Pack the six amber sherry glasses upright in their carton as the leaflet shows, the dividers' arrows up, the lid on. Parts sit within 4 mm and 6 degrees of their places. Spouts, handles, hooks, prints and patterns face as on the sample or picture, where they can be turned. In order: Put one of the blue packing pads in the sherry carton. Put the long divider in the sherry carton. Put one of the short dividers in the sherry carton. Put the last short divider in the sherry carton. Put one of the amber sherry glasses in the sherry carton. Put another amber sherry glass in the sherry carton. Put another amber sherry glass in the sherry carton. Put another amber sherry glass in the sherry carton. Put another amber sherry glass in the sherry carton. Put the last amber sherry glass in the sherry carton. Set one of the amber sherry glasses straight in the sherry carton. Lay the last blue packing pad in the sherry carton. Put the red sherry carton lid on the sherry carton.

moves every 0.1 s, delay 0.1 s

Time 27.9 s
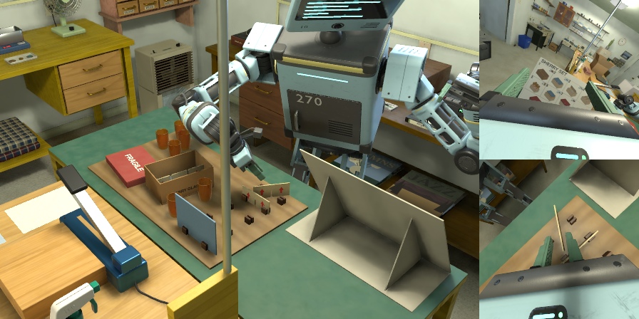C531 R516715576558581512519501402026e456687639 L644642546444511418418477553110e690712602

hold
R501502500
R504508501
R508516502
R509520502
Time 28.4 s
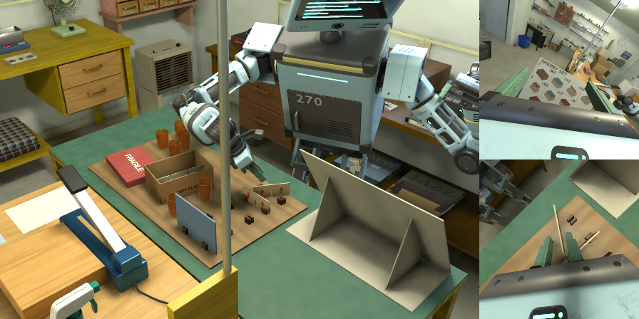C531 R517717576558581511519501402026e456688639 L644642546444511418418477553110e690712602

R507521502
R505519501
R504515500
R502509500
R501504501
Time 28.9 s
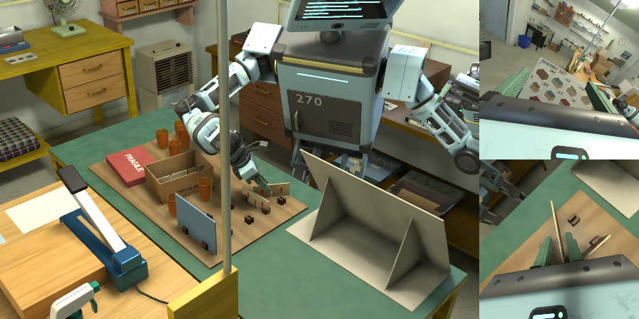C531 R521727577558581512519501402026e458693640 L644642546444511418418477553110e690712602

hold
hold
R499500500500500500474
hold
hold
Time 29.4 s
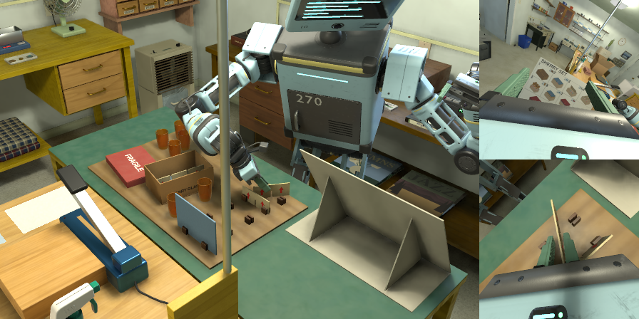C531 R520728577558581512519501402004e458693640 L644642546444511418418477553110e690712602

hold
hold
hold
hold
hold
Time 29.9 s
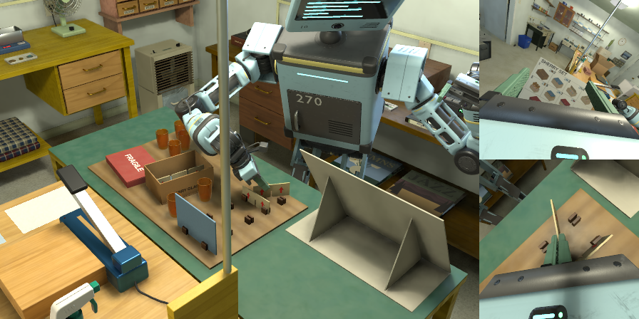C531 R520728577558581512519501402002e458693640 L644642546444511418418477553110e690712602

hold
hold
hold
R500487500
R500474500
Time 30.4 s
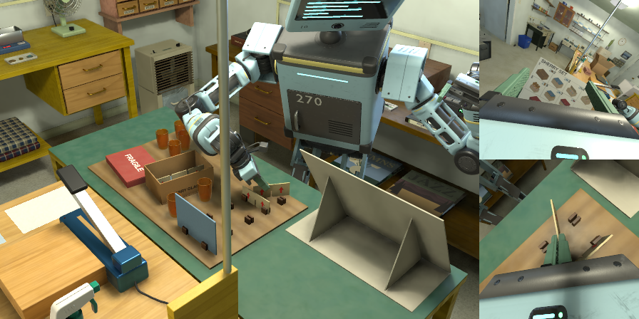C531 R521726577558581512519501402002e457693640 L644642546444511418418477553110e690712602

R497464500500501500500e494481496
R493461501500503500500
R480467503500509501500
R467478506501514501500
R460485507501517501500
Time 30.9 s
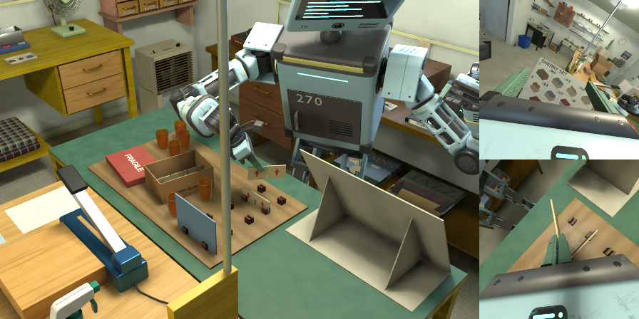C531 R512708578558582504506501400002e451684644 L645642546444511418418477553110e690712602

R459491508501518501500
R459494508501518501500
R459494507501518502500
R458494507501518502500
R458494507501518501500
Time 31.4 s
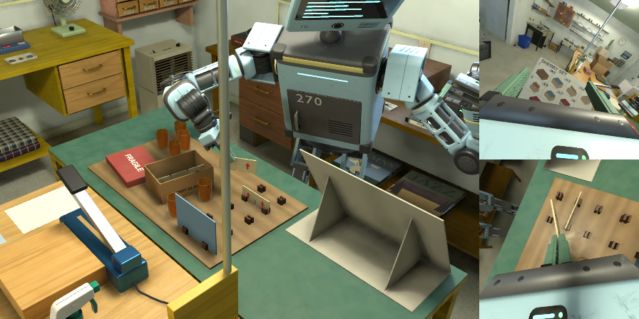C531 R492704582554583488475502403002e443680658 L644642546444511418418477553110e690712602

R458493507500518501500
R458493508500518502500
R458494508501518502500
R457495508501518502500
R457495507501518502500
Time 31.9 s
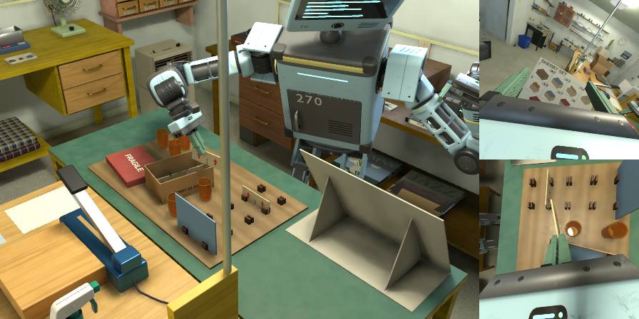C531 R468701586545585471444502417002e438675674 L644642546444511418418477553110e690712602

R458497507501518502500
R459501508501517502500
R460505508500517501500
R467508506500515501500
R476509504500511501500e500496512
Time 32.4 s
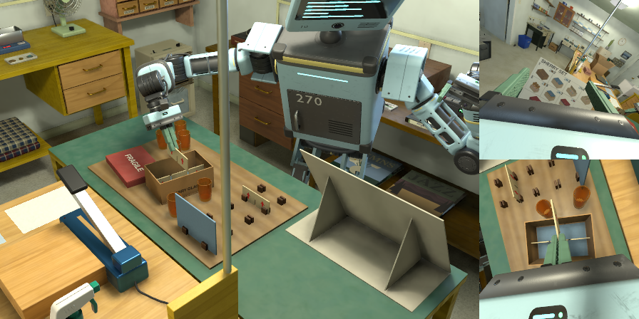C531 R444701590530586459418501442002e436671687 L644642546444511418418477553110e690712602

R487506502500506501500e499494506
R496502501e500498503
Re500501500
hold
hold
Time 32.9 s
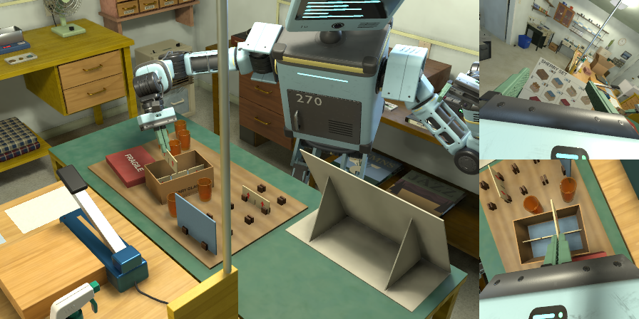C531 R441703591527586457415500447002e436670689 L644642546444511418418477553110e690712602

R501506500
R501512500
R502512498
R502509497
R501511498498500499500
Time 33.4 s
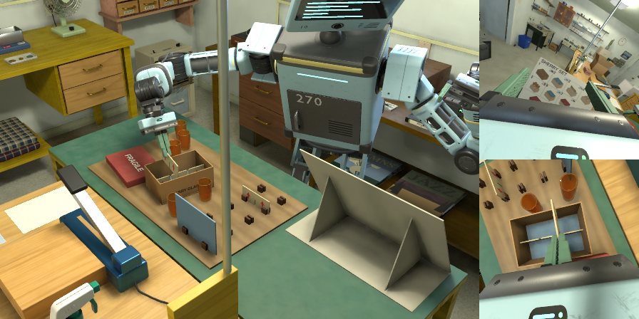C531 R442707590527586457415500447002e436671689 L644642546444511418418477553110e690712601

R500515501496500497500
R499520502495500496500
R498524502495500497500
R498523502496500498500
R499521502
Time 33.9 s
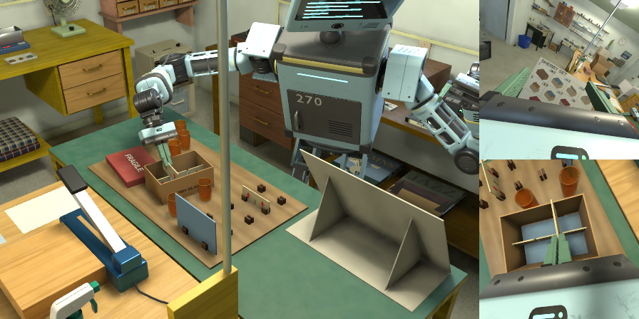C531 R441717590532580450415500447002e437674694 L645642546444511418418477553110e690712601

R500520501
R500519501
R500520501
R501520501
R500512501
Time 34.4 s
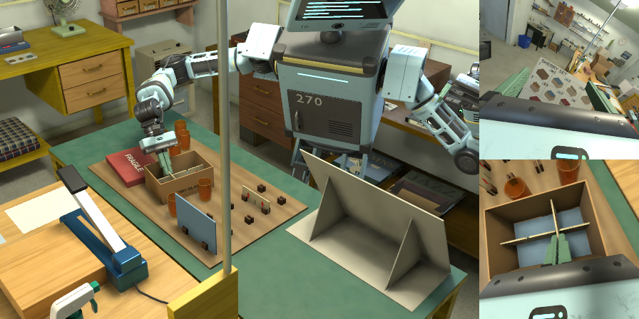C531 R441725590532580449415500447002e437676694 L644642546444511418418477553110e690712602

hold
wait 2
R500503501
R500500501502500500511
hold
hold
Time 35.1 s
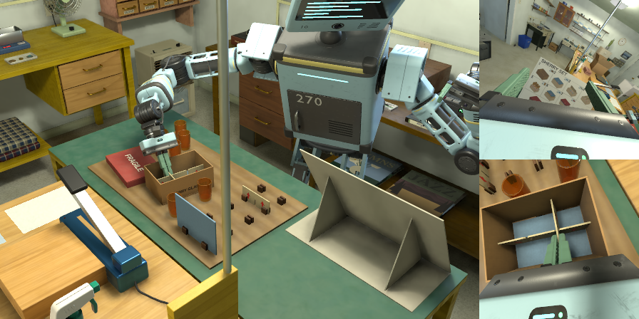C531 R441726591532581451415501447013e437676693 L644642546444511418418477553110e690712601

hold
hold
hold
R500488500
R500476500
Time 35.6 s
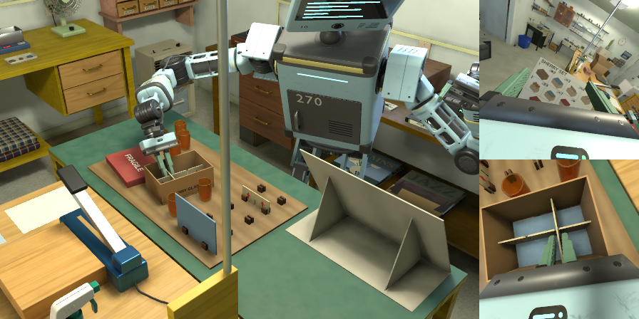C531 R441725591532581451415501447013e437675693 L644642546444511418418477553110e690712601

R501468500
R504466498
R518473494500498500500
R534483490500497500513
R543492488500496500500
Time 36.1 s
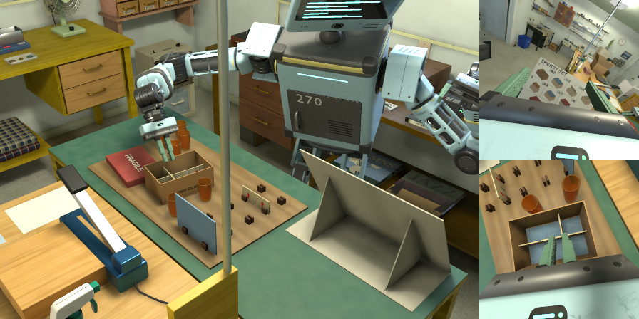C531 R447709589532581451416501445013e437673691 L644642546444511418418477553110e690712602

R546498487500496500500e500503485
R548500486500496500500
R548500486499496500500
R549501487500496500500
R548500487500496500500
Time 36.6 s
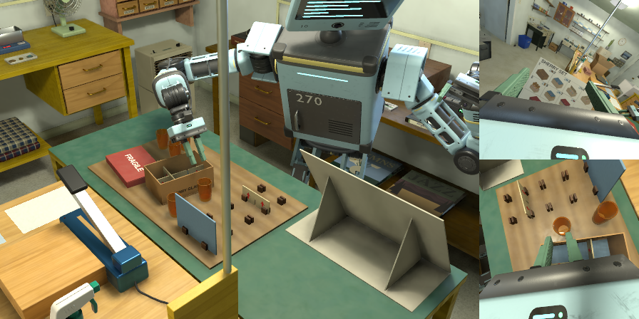C531 R470708583535581453420500440026e437675683 L644642546444511418418477553110e689712602

R546502486500496500500
R545504486500496500500
R543508487500497500500
R539512487500497500500
R532513489500497499500
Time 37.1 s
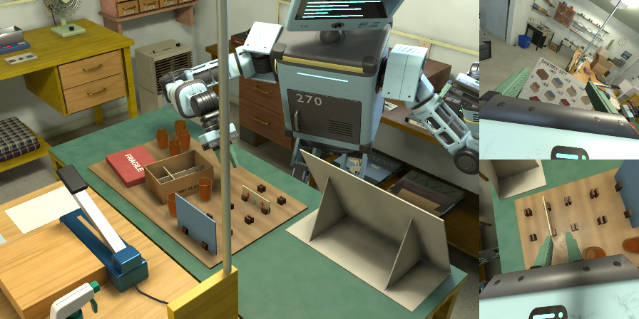C531 R497711575538581456425500434026e442684664 L644642546444511418418477553110e689712602

R524512491500498499500e507507483
R512507495500499500500
hold
R500500500
hold
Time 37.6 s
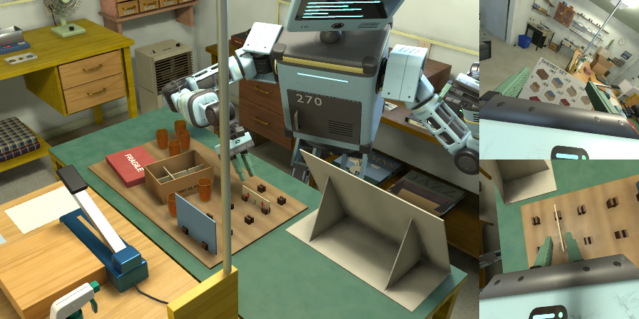C531 R506715572540581458427500432026e444686659 L644642546444511418418477553110e690712602

R500502499
R503508497
R506516494
R506520494
R504521495
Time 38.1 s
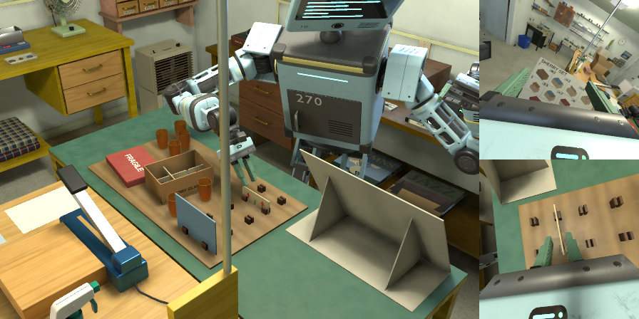C531 R508721570540581458427501432026e446689658 L644642546444511418418477553110e690712602

R503518496
R503515497
R502509498
R501504499
R500501500
